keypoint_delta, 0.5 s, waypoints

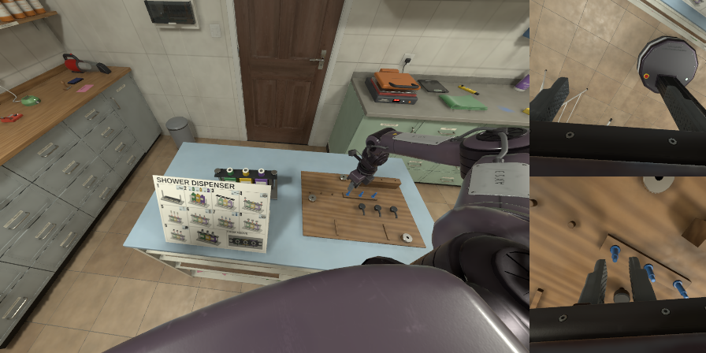R 408 673 463, 0 100 0, 87 0 49, 25. L -542 297 39, 0 100 0, 95 0 30, 110. Base. Head -17 52. Camera 754, 0 79 61, 100 0 0

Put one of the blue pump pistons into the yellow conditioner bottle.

R498538499521501511478501486 L500500500500500500500500500 B500500500 E501500
